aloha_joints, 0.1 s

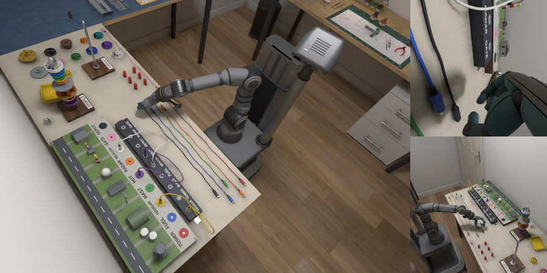R joints 6 -9 -21 110 -31 30 -21, 431 -268 41, -2 -67 -74, 100 -2 0, 8, tips 14 24 90, 15 54 92, 6 36 63. Torso joints 231. Base. Camera 805 411 987, -43 -33 -84, -75 65 13
[0.113, -0.159, -0.358, 1.911, -0.547, 0.517, -0.370, 0.10, 0.014, 0.024, 0.090, 0.015, 0.054, 0.092, 0.006, 0.036, 0.063, 0.231, 0.000, 0.000, 0.000]

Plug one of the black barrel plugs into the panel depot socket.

[0.120, -0.111, -0.413, 1.933, -0.492, 0.424, -0.438, 0.10, 0.015, 0.024, 0.090, 0.015, 0.054, 0.091, 0.006, 0.036, 0.062, 0.231, 0.000, 0.000, 0.000]
